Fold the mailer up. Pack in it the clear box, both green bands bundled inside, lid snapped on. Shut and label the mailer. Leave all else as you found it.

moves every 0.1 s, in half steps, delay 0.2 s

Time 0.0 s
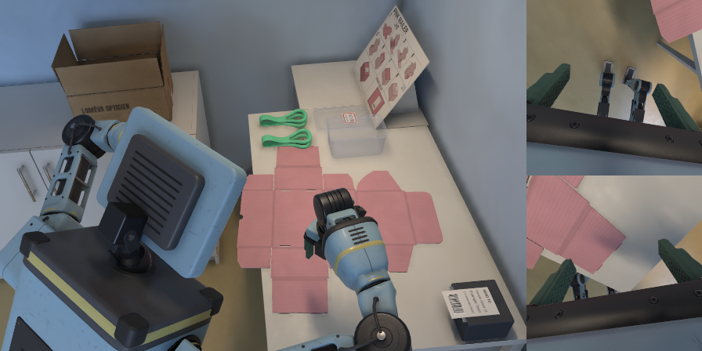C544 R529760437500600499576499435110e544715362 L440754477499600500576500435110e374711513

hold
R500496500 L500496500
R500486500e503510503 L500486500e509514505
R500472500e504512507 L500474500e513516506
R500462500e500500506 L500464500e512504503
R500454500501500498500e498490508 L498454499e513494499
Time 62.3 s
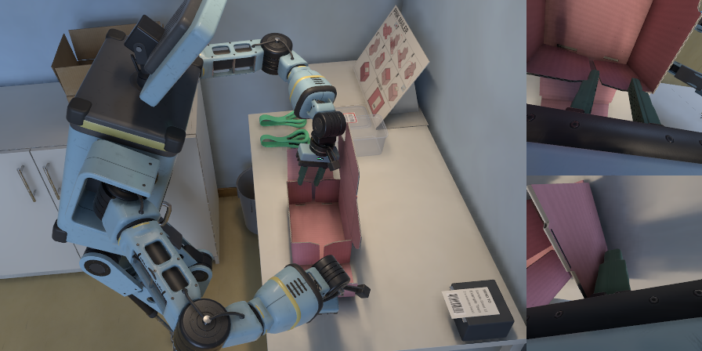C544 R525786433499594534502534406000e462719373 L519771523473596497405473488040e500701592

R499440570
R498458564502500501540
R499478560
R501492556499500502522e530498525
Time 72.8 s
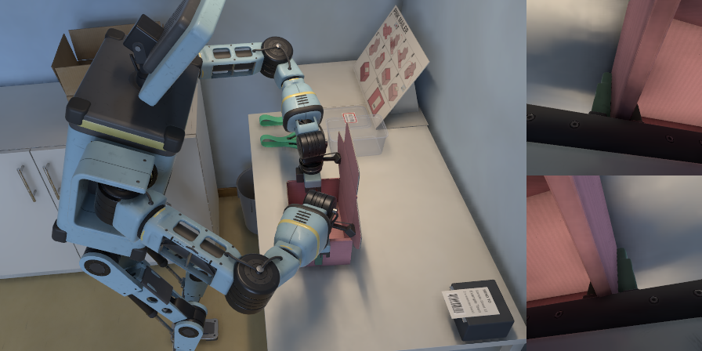C544 R525790465500600499502499400009e485721401 L523790524501600501502501400009e500704591

hold
hold
R501508502 L499520502e500504500
R501506502502500501523 L499508502498500501523
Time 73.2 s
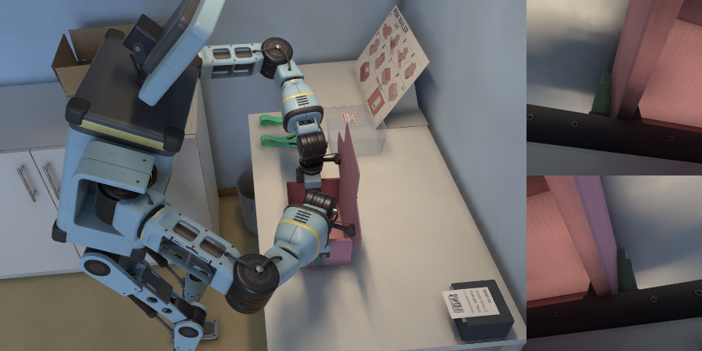C544 R525790465500600499502499400009e485721401 L523790524501600501502501400010e500704591

L500506500
hold
hold
R500500500 L501500502
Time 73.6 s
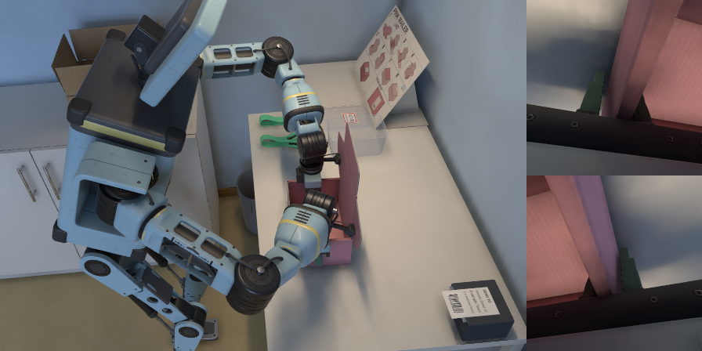C544 R524790465500600500503500400023e485721400 L522790524500600500502500400032e501704591

R500466500 L499460502
R498424499e508460488 L498414501
R498398499 L498388501e497434518
R495398496500500500512 L493390504e495436517
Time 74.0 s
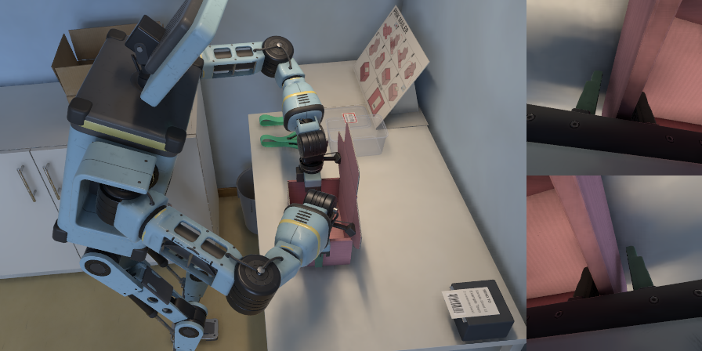C544 R524788465499600500503500400032e485720400 L522787524499600500502500400032e500702592

R494400492 L490400520e485444531
R492404483 L484418541e476456547
R486416463 L478454571500498500500e464474569
R476436439498498501500 L469496595502496501534e452498586
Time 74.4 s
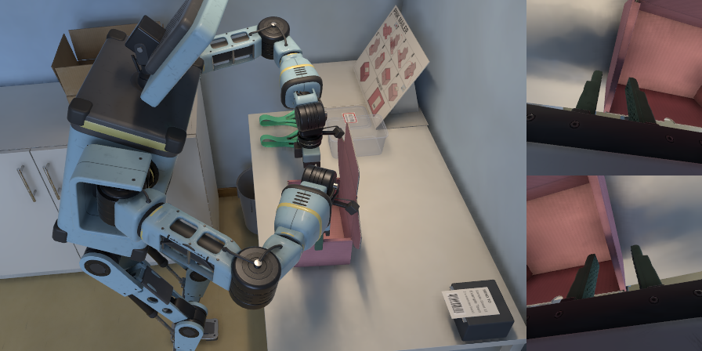C544 R524766464500600500502500400044e486709396 L521764526500600500502500400032e499689597

R476440423 L468508605500496500500e441506591
R474448418 L467514607499496502500e433508589
R474452416 L467514607502496501500e426508585
R475458420 L465516607502496501500e419512579
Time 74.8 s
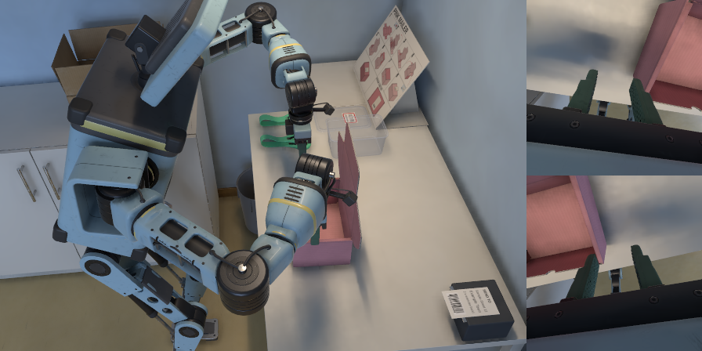C544 R520749453500600500503500400044e481701386 L515759544501600500504500400051e488686615

R483472451 L465514607e410514576
R494494484 L467516607502496501500e405518569
R500502500 L469516608502496501500e401518561
L469514608500496500500e398514552
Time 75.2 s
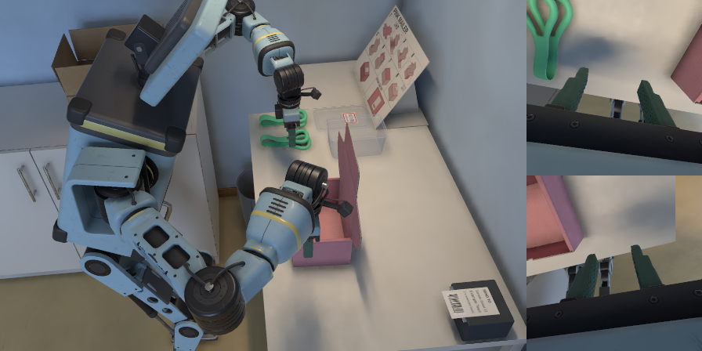C544 R515740437500600500503500400044e470697375 L508761567500600500507500400066e470688632

L465514607500496500500
R500500500 L468512599502496501500
L480508561
L494504521
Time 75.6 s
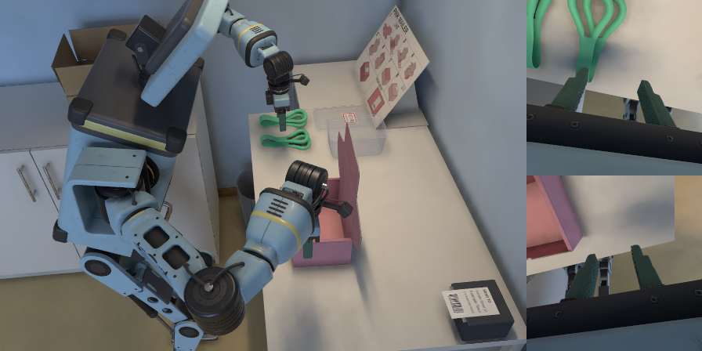C544 R515741437500600500503500400044e470697375 L501764590500600499510499400066e448692644

hold
hold
hold
hold
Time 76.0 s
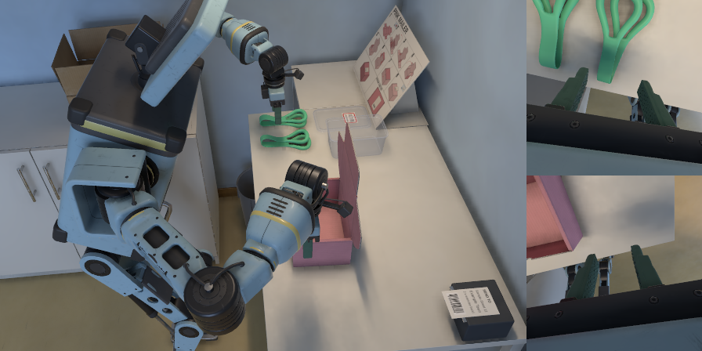C544 R515740437500600500503500400044e470697375 L498765598500600500511500401066e440694646

L500500500
R498500501
hold
hold
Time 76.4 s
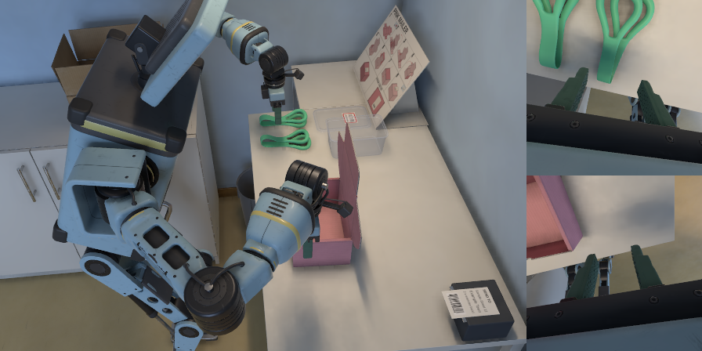C544 R515741437500600500503500400044e470697375 L498765598500600500511500401066e440694646

hold
L522530504500502500500
L541562508500504500500
L545580509500504500500
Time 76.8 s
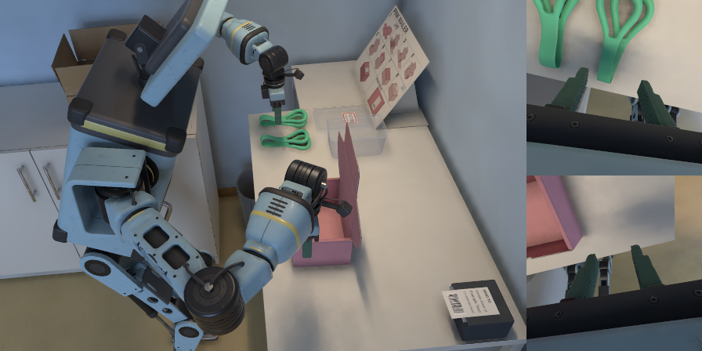C544 R514740438500600500503500400044e470697375 L498766598500600500511500401066e440694646

L535582508500504500500
L521584506
L508584502e535514485
L502568501
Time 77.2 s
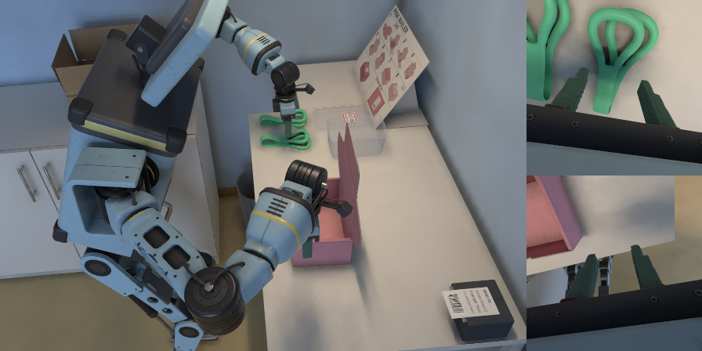C544 R515740438500600500503500400044e470697375 L507783600499600500507500400066e451696643

L502542499
L500522500
L498518499500500500490
L498516499502500501490
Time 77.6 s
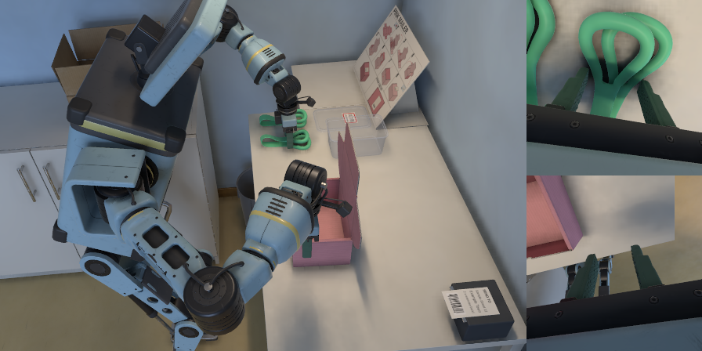C544 R514740438500600500503500400044e470697375 L507794600500600500508500400066e456698641

L498516506503500503490
L498516508501500502490
L497516510503498503490
L497516512503498503490
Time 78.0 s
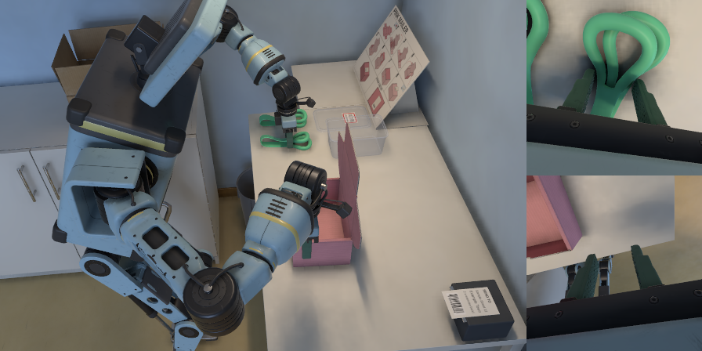C544 R514741437500600500503500400044e470697375 L508794598501600499506498400048e456698641

L497516512505498504490
L496516513506498502490
L496516515506498502490
L496516515505498504490
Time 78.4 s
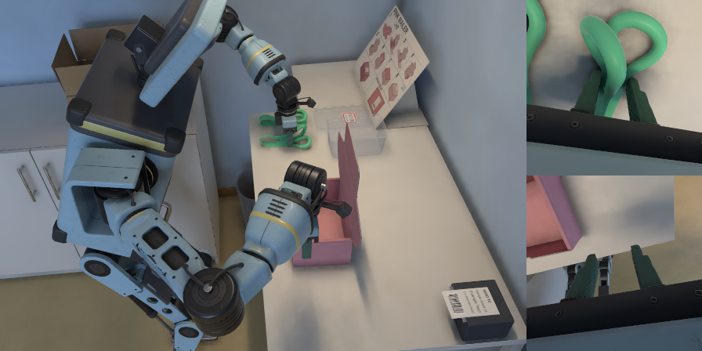C544 R514741437500600500503500400044e470697375 L508794598501600498506498400032e456699641

L494516515505498504490
L494516513505498504490
L494514513505498504490
L494514513503500505490
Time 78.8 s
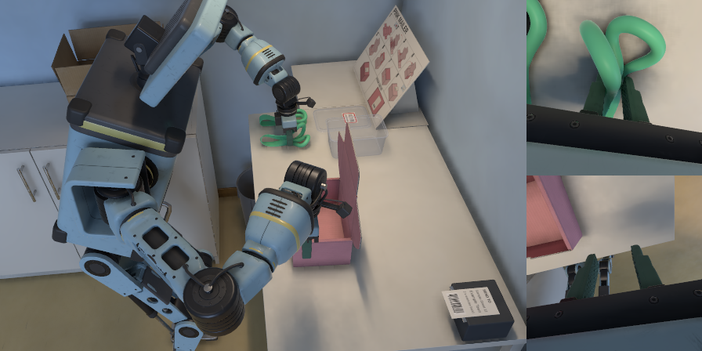C544 R514741437500600500503500400044e470697375 L508794598502600498507498400021e456699641

L495514511503500505490
L495514511
hold
hold
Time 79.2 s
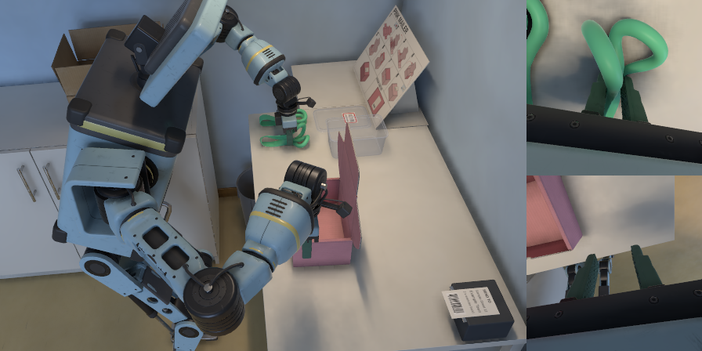C544 R514740437500600500503500400044e470697375 L508794598501600499507499400019e456699641

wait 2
L495484511
L493450510
L499416502
L499398498
L499392498
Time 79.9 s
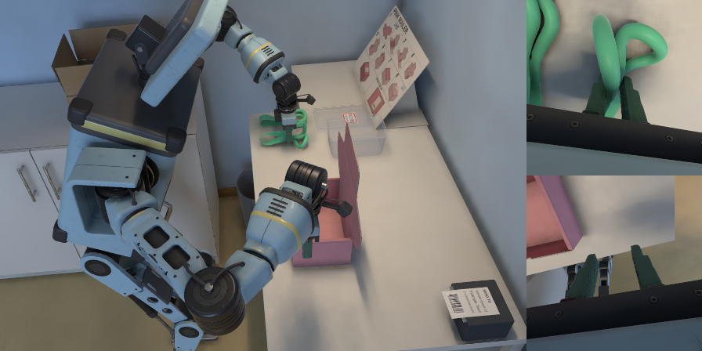C544 R515741438500600500503500400044e470697375 L507789600500600500507500400018e454697642

L499394498
L505398497e486474506
L518404495
L550430485
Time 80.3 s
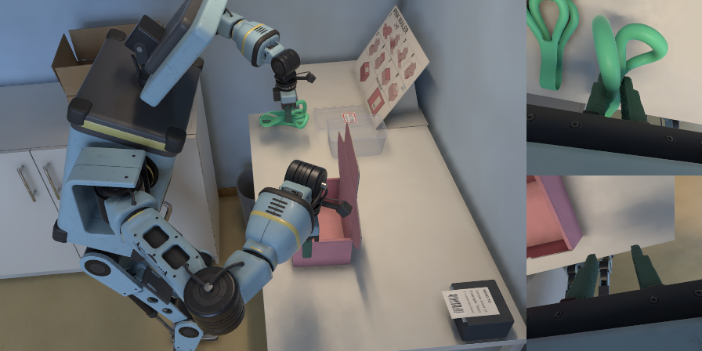C544 R514740438500600500503500400044e470697375 L507767600500600501507500400018e447693644

L579462477
L597490474
L601504473498500499500
R500500500 L599508472e581488448
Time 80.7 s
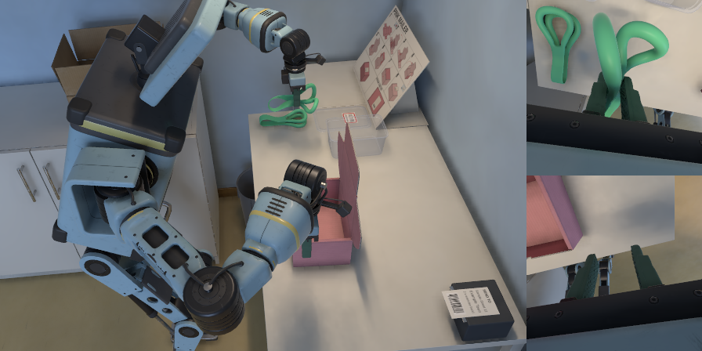C544 R514740438500600500503500400044e470697375 L517752597500600501507501400018e455688641

L599510472e579488442
L601510473
L595510473
L559506484
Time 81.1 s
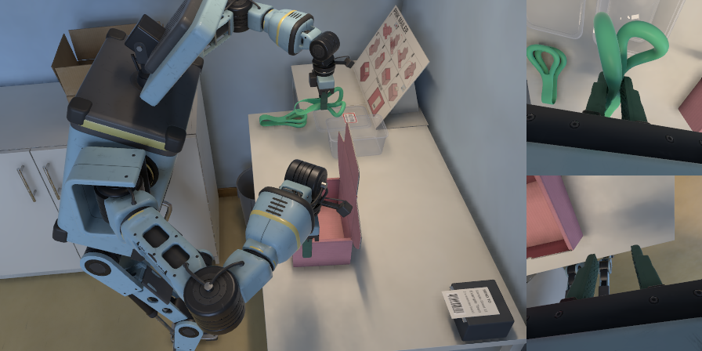C544 R515740438500600500503500400044e470697375 L539753592499600501507501400018e474685630

L520502495
hold
hold
L500502500498500499500
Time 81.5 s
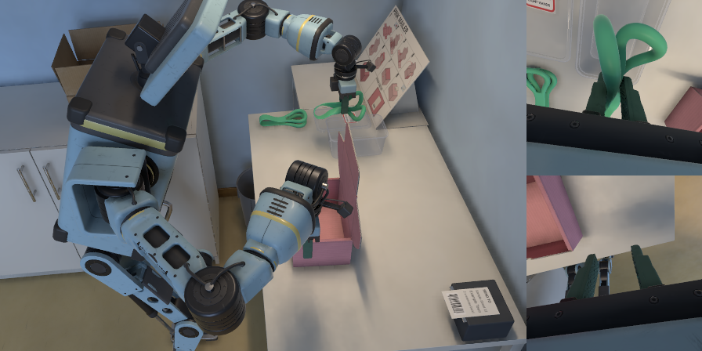C544 R515741437500600500503500400044e470697375 L552754588500600501507501400018e484686620

hold
L520506504
L556514514
L574532517
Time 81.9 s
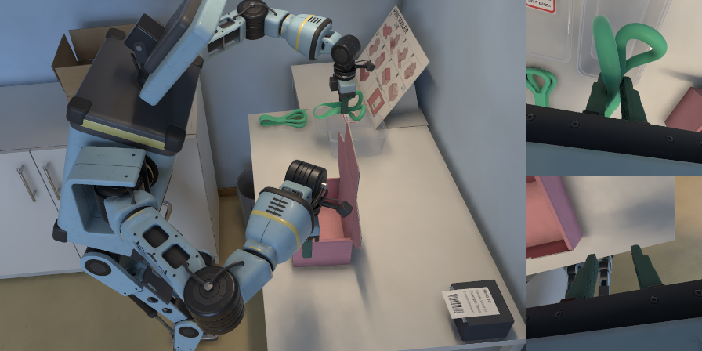C544 R515740438500600500503500400044e470696375 L553754588500600501507501400018e484687619

L566556515498502499500
L543578510
L519590506e519544470
L503598503
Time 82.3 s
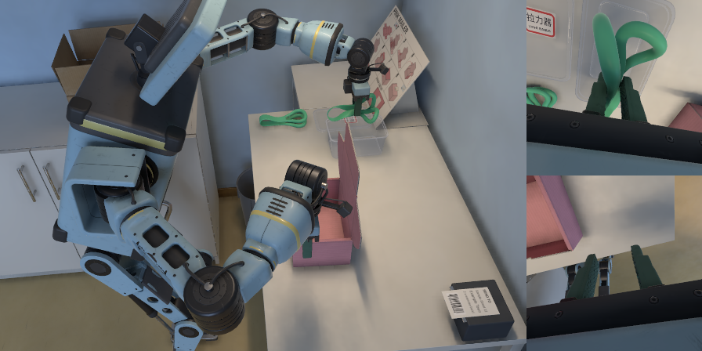C544 R515740437500600500503500400044e470696375 L566763591499600500507500400018e493695608

L500600500
L500586500
L501570498
L500542500500500500532
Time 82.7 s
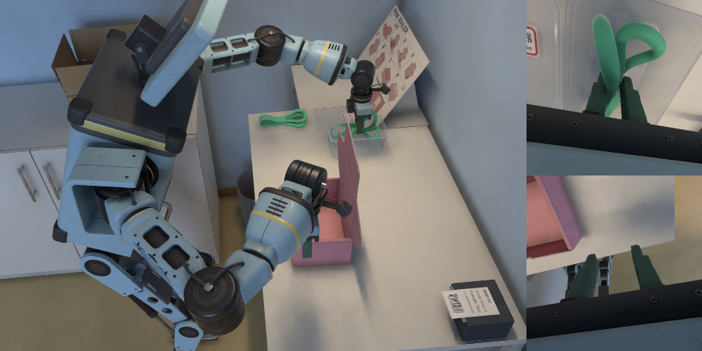C544 R514740438500600500503500400044e470697375 L567781592500600500507500400018e495703604

L498518499
hold
L500500500
hold
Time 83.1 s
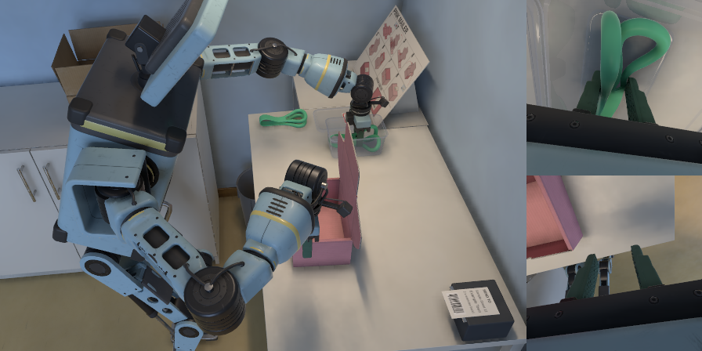C544 R515740438500600500503500400044e470697375 L567791592500600500507500400039e496709600

hold
L500498500
L500496500
L500496500
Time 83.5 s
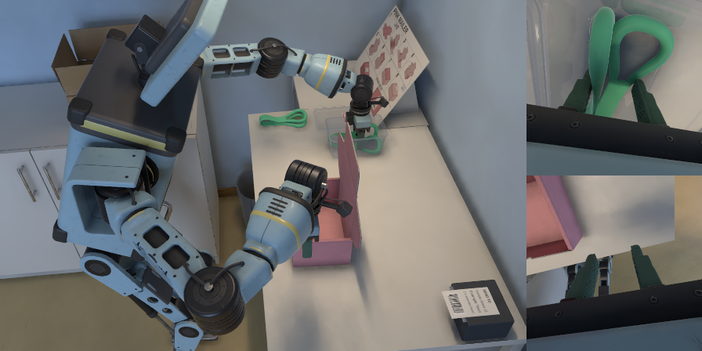C544 R515740438500600500503500400044e470697375 L567792592500600500507500400050e496709600

L500498500
hold
hold
L500474500
L500444500e496460520
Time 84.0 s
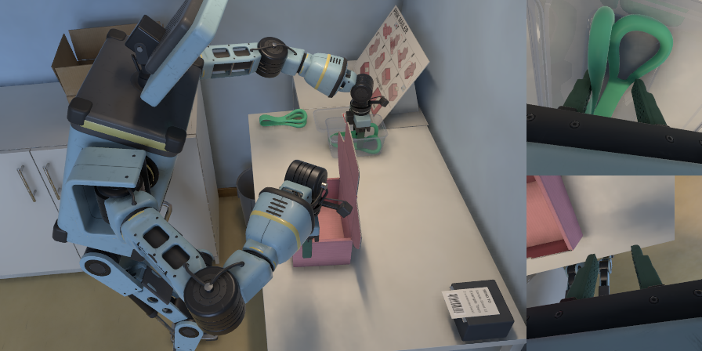C544 R515740438500600500503500400044e470697375 L567791592500600500507500400050e496709600

L500416500
L496404501
L486400506
L471408515500500500516
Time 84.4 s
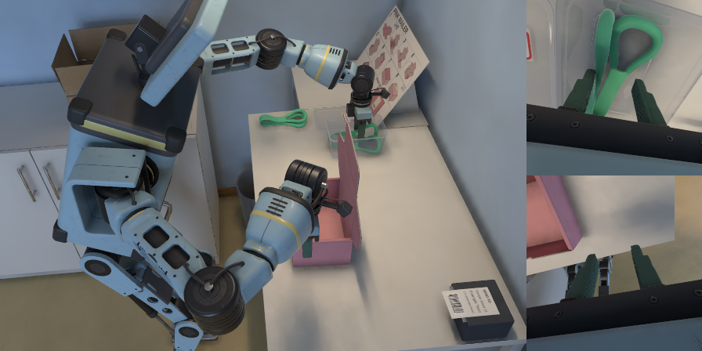C544 R515740438500600500503500400044e470697375 L567780592500600500507500400050e495702604

L444438530e451456569
L419468541e435468581
L410490547e424482582
L407500548
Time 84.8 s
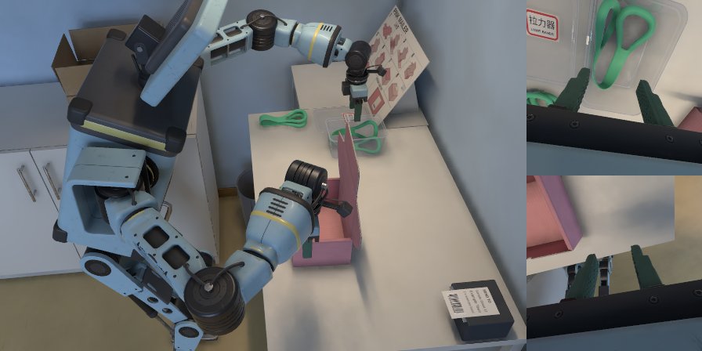C544 R515740437500600500503500400044e470697375 L561762595500600500507500400066e488691616

L407502548
L405500550
L405502548
L407502548
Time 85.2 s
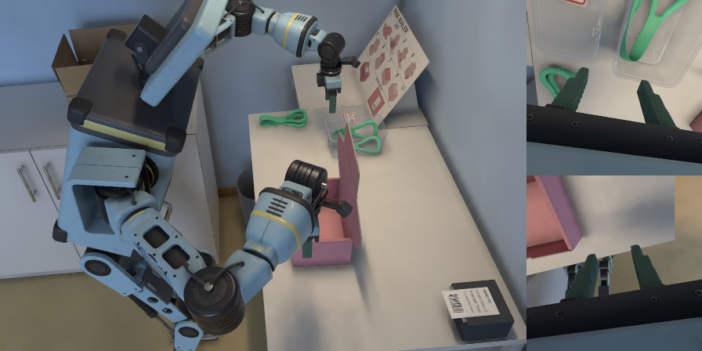C544 R515740438500600500503500400044e470697375 L541760605500600500507500400066e470689632

L407502548
L407500548
L407500548
L407504548
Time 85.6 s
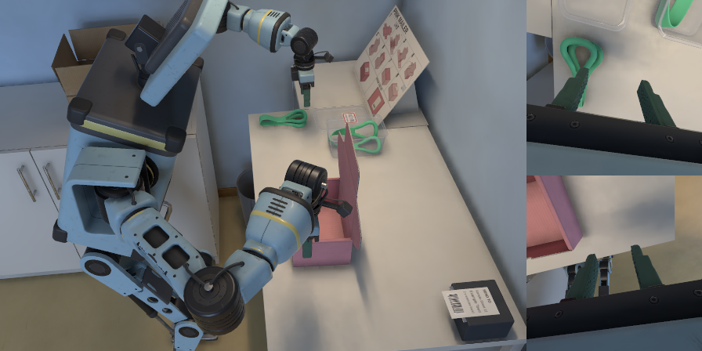C544 R515740438500600500503500400044e470697375 L520761615500600500507500400066e450692643

L417520543
L432532535502500501500
L461526520
L488510507
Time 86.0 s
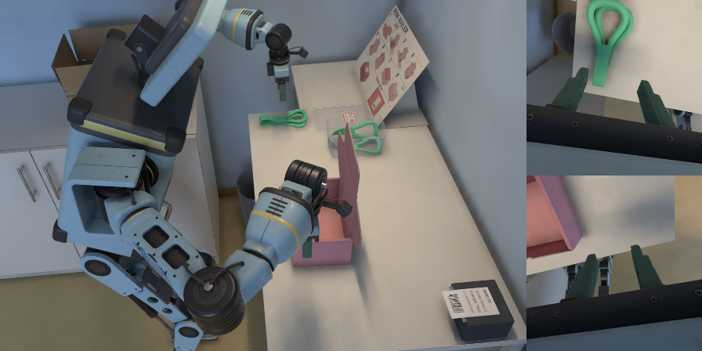C544 R514740438500600500503500400044e470697375 L501762625500600499507499400066e428695648

hold
hold
L524530503
L546560505
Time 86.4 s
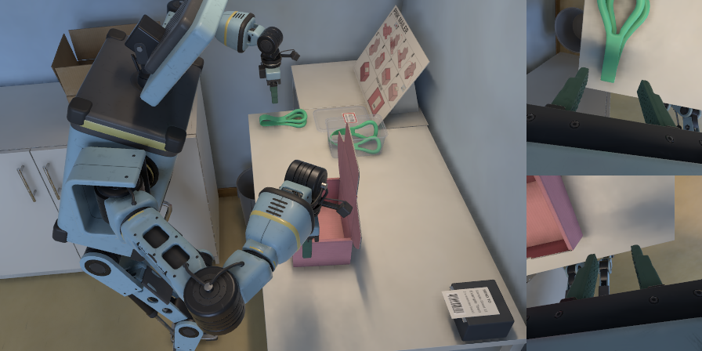C544 R515740438500600500503500400044e470697375 L496765627500600500507500400066e423696648

L553578505
L545580504
L526586503e557504491
L510584501e549504489
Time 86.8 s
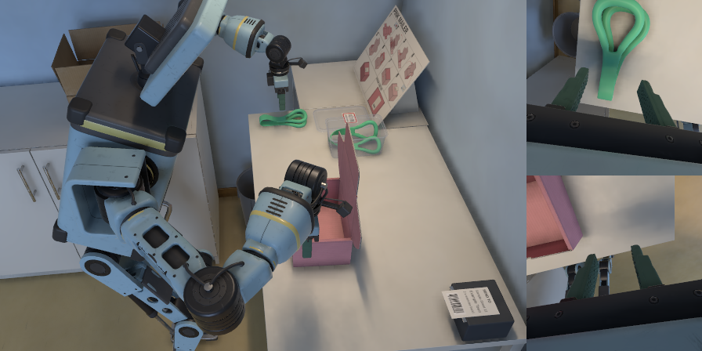C544 R515740438500600500503500400044e470697375 L504776628500600500507500400066e433696647

L504566501
L500544500
L500522500
hold
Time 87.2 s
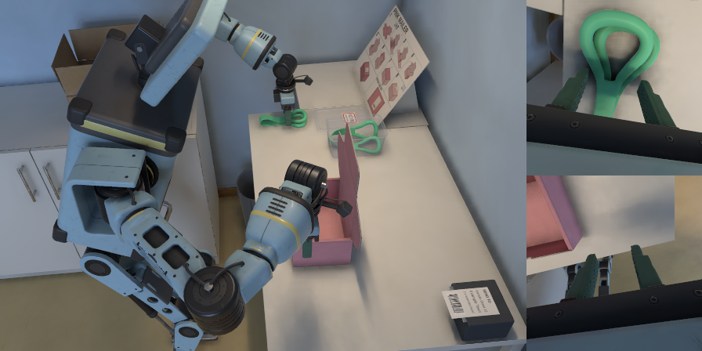C544 R515740438500600500503500400044e470697375 L507794629500600500507500400066e445697645

hold
L500504500500500500490
L500504500500500500490
L500504500500500500490
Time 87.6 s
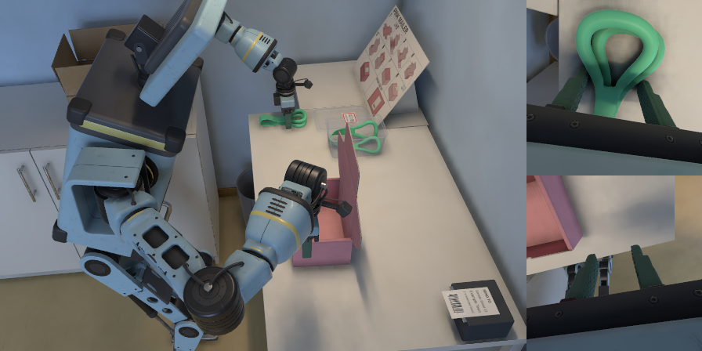C544 R514740438500600500503500400044e470697375 L507795629500600500507500400066e445697645

L500504500500500500490
L500504500500500500490
L500504500500500500490
L500504500500500500490
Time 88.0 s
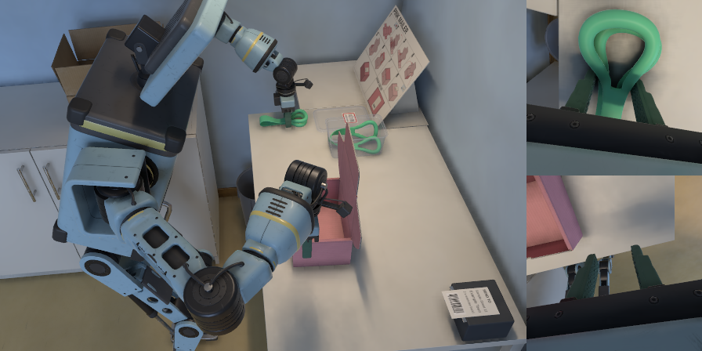C544 R514740437500600500503500400044e470697375 L507795629500600500507500400043e445697645

L500504500500500500490
L500504500500500500490
L498504499500500500490
L498504499500500500490
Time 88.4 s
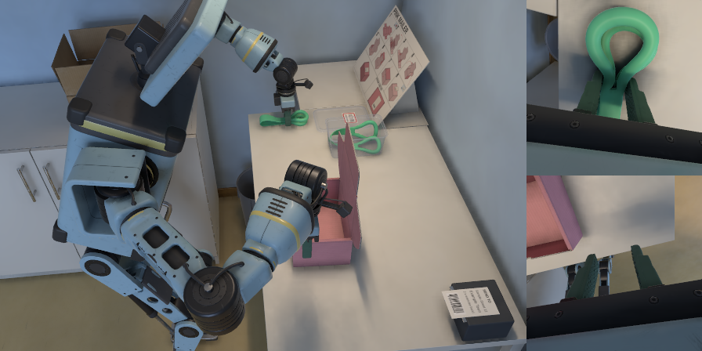C544 R514740437500600500503500400044e470697375 L507795629500600500507500400030e445697645

L498506501500500500490
L498510501500500500490
L498510501499500502490
L498510501499500502490
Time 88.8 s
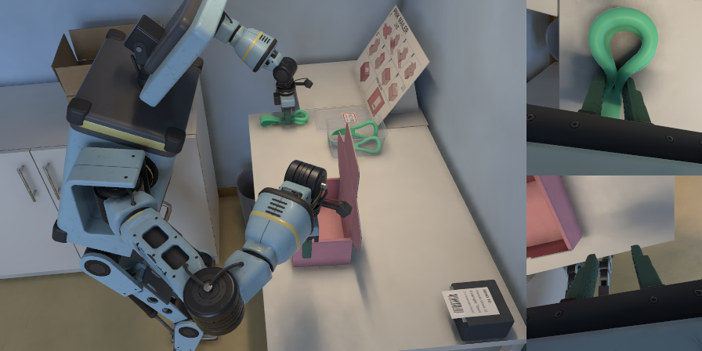C544 R514740437500600500503500400044e470697375 L507794629500600500507500400024e445697645

hold
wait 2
L498480501
L498446501
L498416499
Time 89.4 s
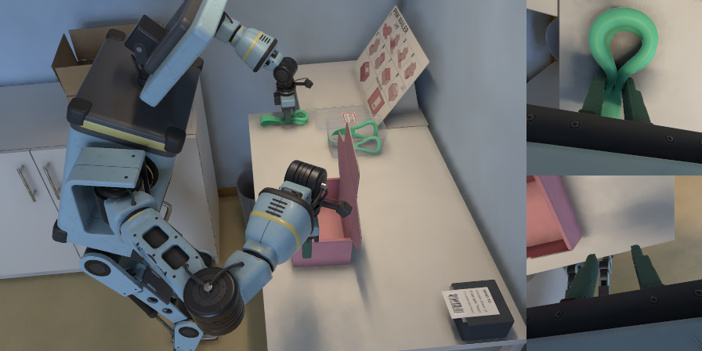C544 R514740437500600500503500400044e470697375 L507794629500600500507500400023e445697645

L498396499
L498390499
L501392498
L506396493
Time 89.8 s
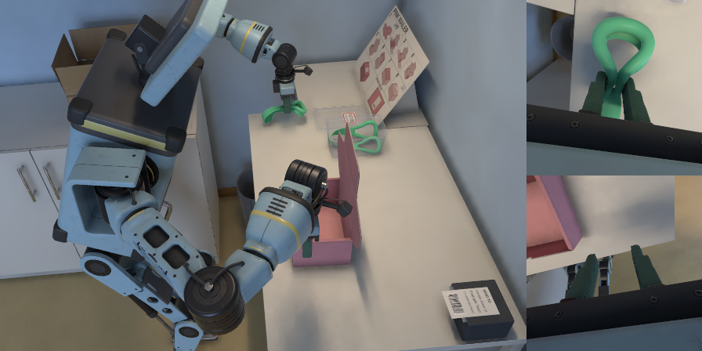C544 R514740438500600500503500400044e470697375 L507775629500600500507500400023e436695647

L517404484
L540432463
L562462443
L578488431498500499500e590474476
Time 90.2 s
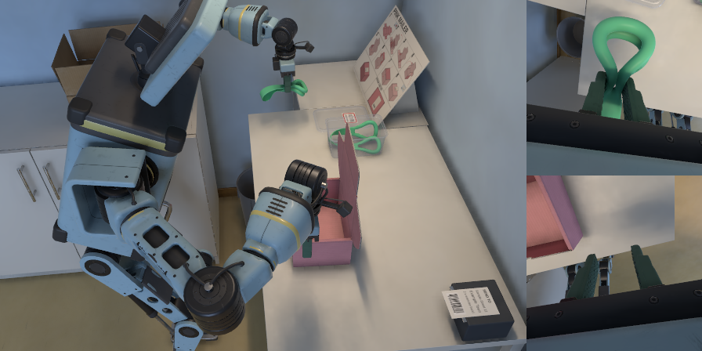C544 R514740438500600500503500400044e470697375 L509756627500600500507500400023e435694647

L581502428e595472467
L581506428
L577508426
L579508427
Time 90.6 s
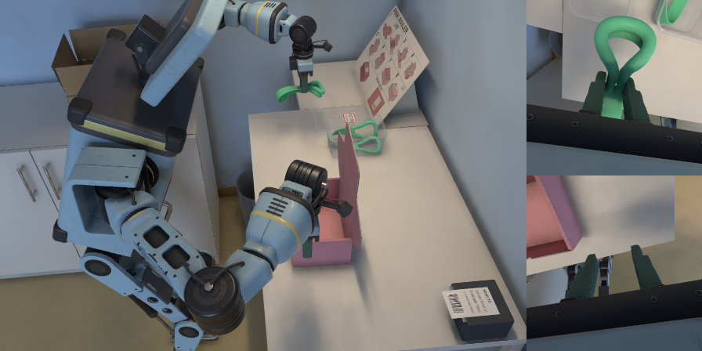C544 R515740438500600500503500400044e470697375 L526752612500600500507500400023e458688640

L579508429500502500500
L579506427
L574506432e573496434
L545504459e544492456
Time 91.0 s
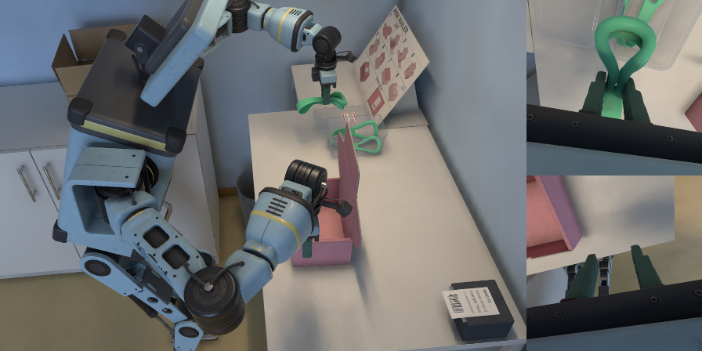C544 R515740438500600500503500400044e470697375 L541753599499600500507500400023e472687631

L514502487e512498487
L499500502
hold
hold
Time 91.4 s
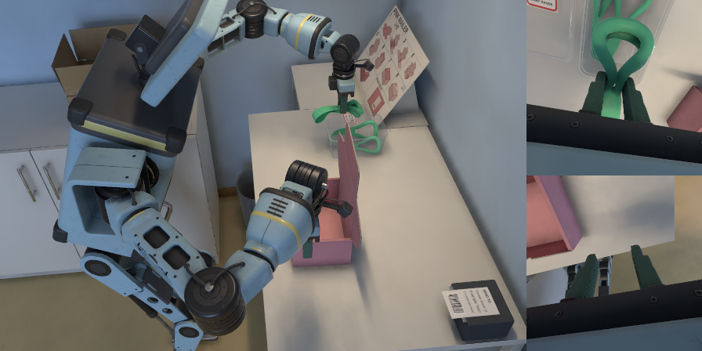C544 R515740437500600500503500400044e470697375 L551754589500600500507500400023e483686621

hold
hold
hold
L537508502
